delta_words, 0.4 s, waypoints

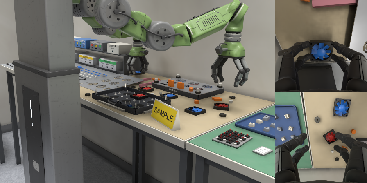R 347 254 1108, 0 100 -1, -66 0 75, 68, tips 19 -42 146, 18 42 146, -18 42 146, -18 -41 146. L 2 348 1749, 0 100 1, -81 0 -59, 53, tips 18 35 146, 18 -34 146, -18 -34 146, -18 35 146. Base. Camera 382, 0 26 97, 100 -1 0

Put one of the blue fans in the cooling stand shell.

R right 0t500500500i500501500m500500500r500500500 L right 13 up 52 near 67 cw 23 close 14t500468489i500546480m500546480r500454481 B500500500
